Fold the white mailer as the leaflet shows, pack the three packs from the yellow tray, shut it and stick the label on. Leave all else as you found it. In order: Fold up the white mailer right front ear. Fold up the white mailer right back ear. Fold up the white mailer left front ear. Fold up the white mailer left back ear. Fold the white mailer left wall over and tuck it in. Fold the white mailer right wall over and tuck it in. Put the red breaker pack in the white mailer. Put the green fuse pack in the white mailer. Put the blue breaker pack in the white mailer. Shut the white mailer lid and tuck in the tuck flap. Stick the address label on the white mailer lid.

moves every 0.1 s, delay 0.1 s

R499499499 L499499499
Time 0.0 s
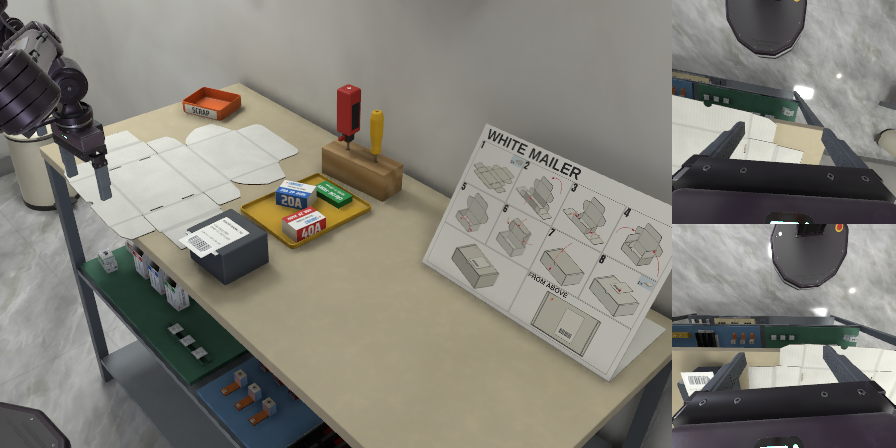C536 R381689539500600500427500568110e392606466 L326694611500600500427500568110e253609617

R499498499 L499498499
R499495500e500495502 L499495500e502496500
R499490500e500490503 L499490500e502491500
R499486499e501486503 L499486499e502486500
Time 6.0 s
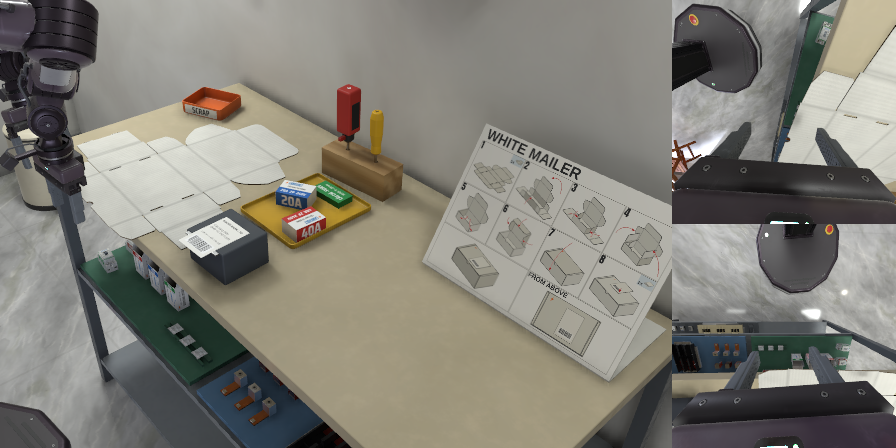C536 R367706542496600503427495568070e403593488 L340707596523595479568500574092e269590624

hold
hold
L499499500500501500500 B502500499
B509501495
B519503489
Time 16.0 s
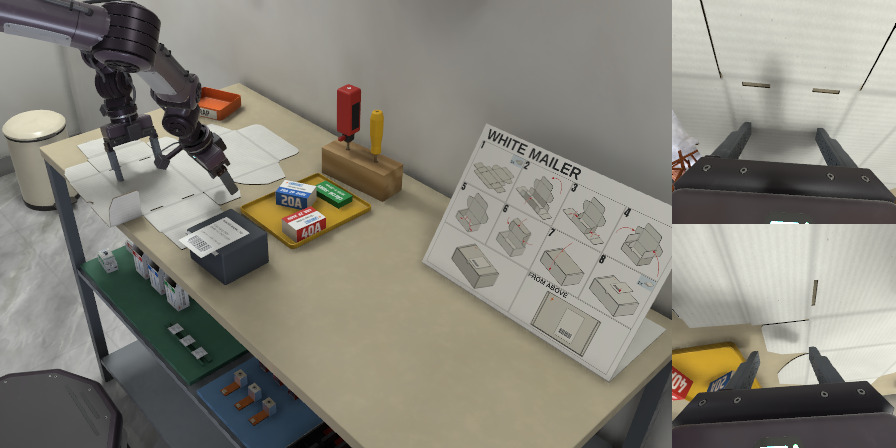C536 R438719591529591529438495578070e419604514 L385725611519595476578500562092e320606643

hold
R501501500
R500502500
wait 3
R500506501
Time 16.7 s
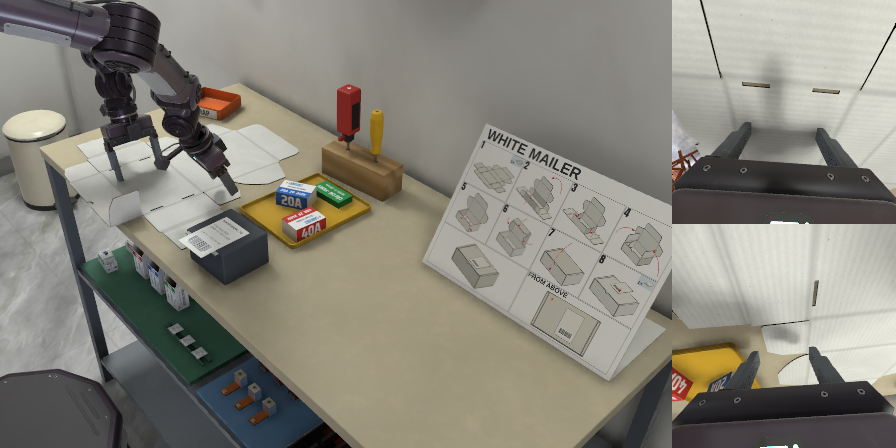C536 R438719591529591529438495578070e419605514 L385725611519595476578500562092e320606643

R500512501500501500500
R500512501
R500508501
R499508501
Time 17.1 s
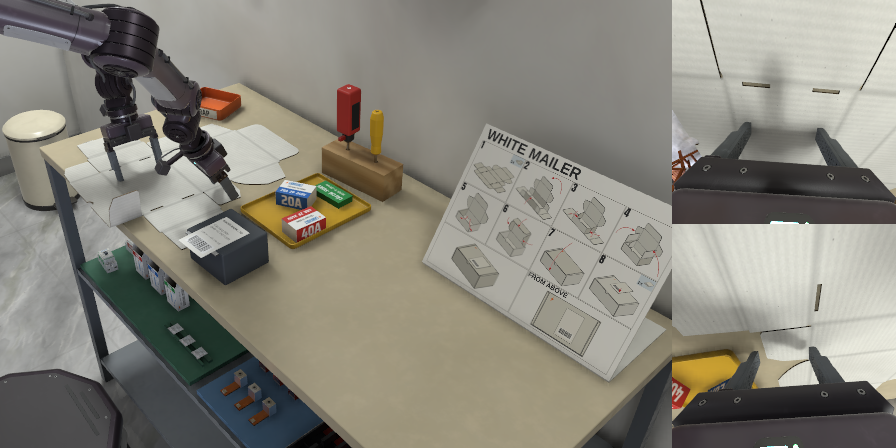C536 R438723591529591529438495578070e417608515 L385725611519595476578500562092e320606643

R498508502
R497505504
R497502505
R497501505
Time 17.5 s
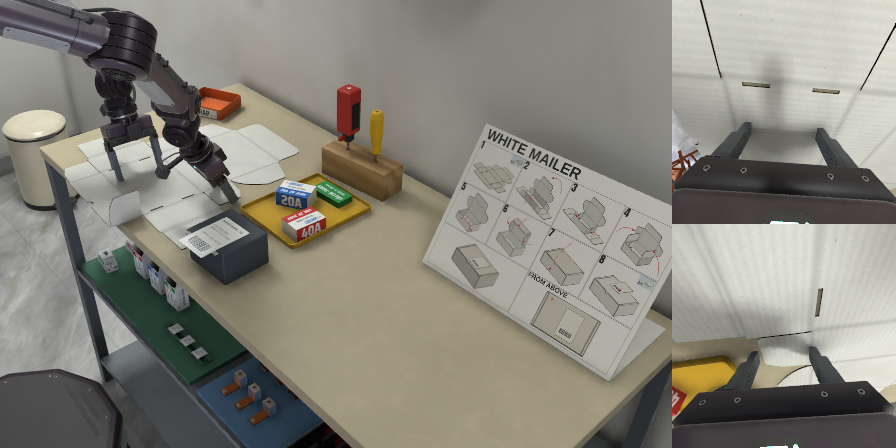C536 R437725591530591529439496579071e416609517 L385725611519595476578500562092e320606643

R497500505
R498494504503500503500
R498487504506500505500
R497482505507499506500e508489486
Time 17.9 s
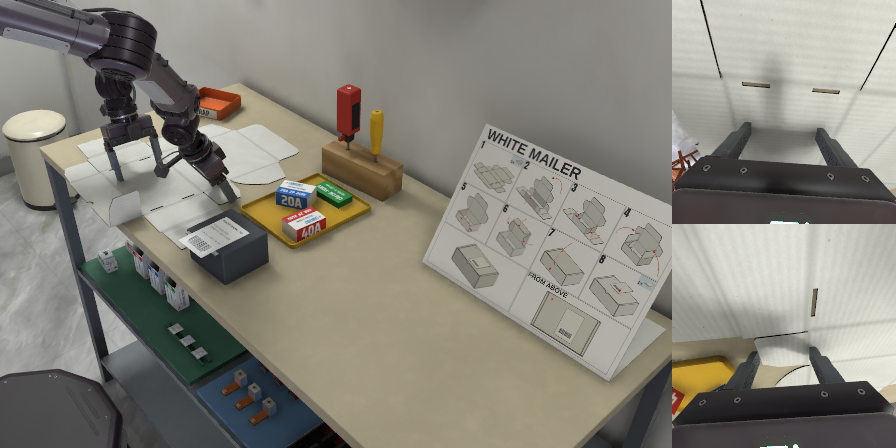C536 R437725592529591529439494579071e416609516 L385725611519595476578500562092e320606643

R496481506508499506500e508488487
R494483508507500505500
R493484509505500503500
R491485511503499502500
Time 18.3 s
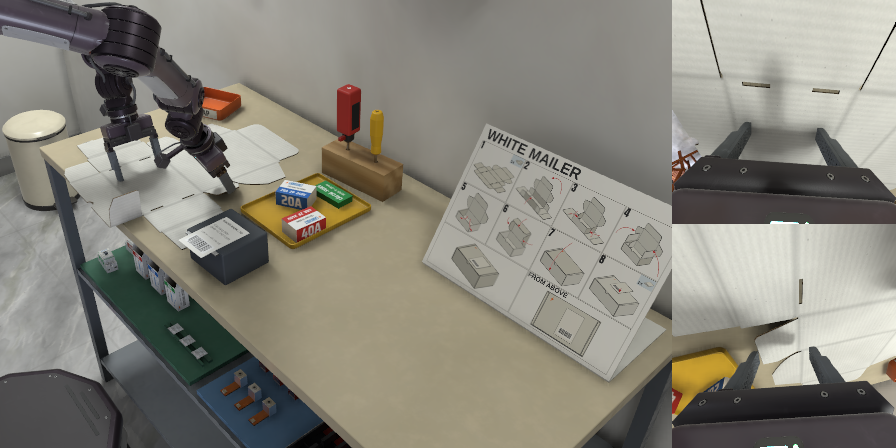C536 R436717593522590538440482578071e420604510 L385725611519595476578500562092e320606644

R492488510502499502500
R500493500505499504500
R509500489508500507500
R513515484510500509500
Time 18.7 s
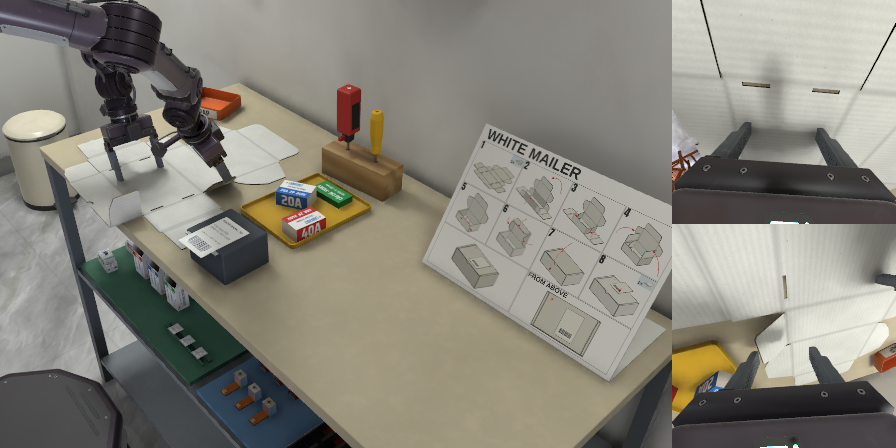C536 R435712595519589542440477576070e421602507 L385725611519595476578500562092e320606643

R511527487511500508500
R501522498508500506500e494516499
R492508510505500504500e496508507
R489493515e500499506
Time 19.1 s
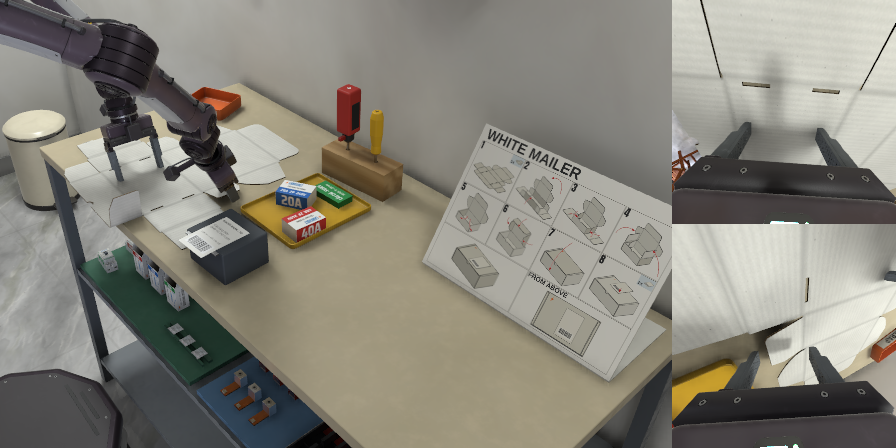C536 R438720590509584554444460572070e419608501 L385725611519595476578500562092e320606644

R488484514
R487481516
R485483518
R484488520501499501500
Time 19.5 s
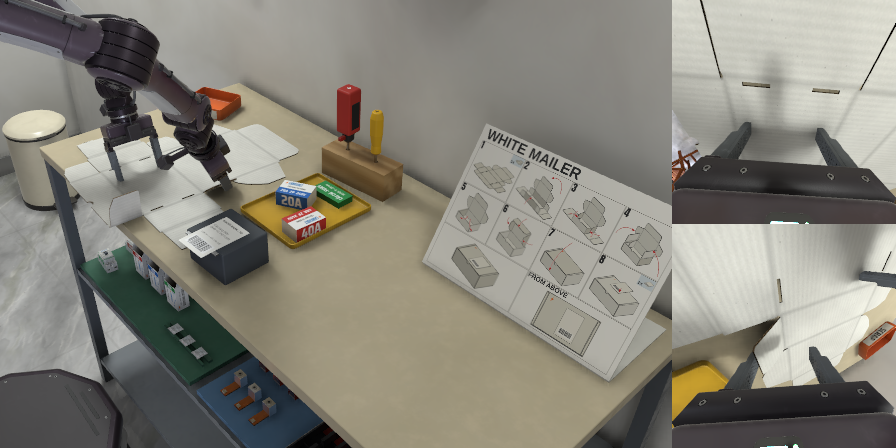C536 R434715596509583555444458572070e420606502 L385725611519595476578500562092e320606644

R483492522502499502500
R483498522504500503500e496506512
R482503523505500503500e495507515
R483509521505500503500
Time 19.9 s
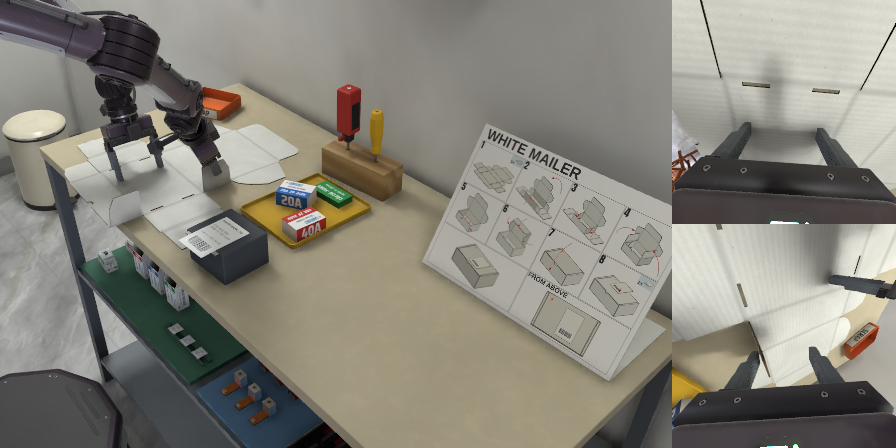C536 R427711605506581558445454570070e419607506 L385725611519595476578500562092e320606643

R485514519504500503500
R489516514502500502500
R493514509
R496509505
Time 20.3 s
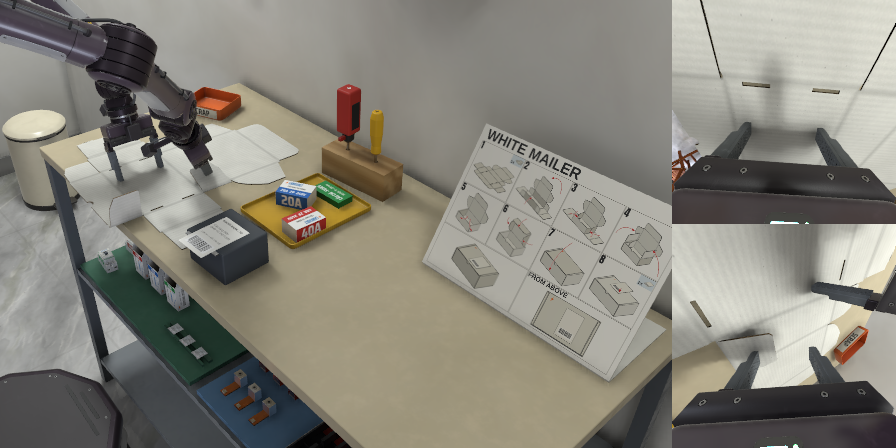C536 R420717613503578562447449567070e416613512 L385725611519595476578500562092e320606644

hold
hold
R501489498499500500500
R503476495497500498500
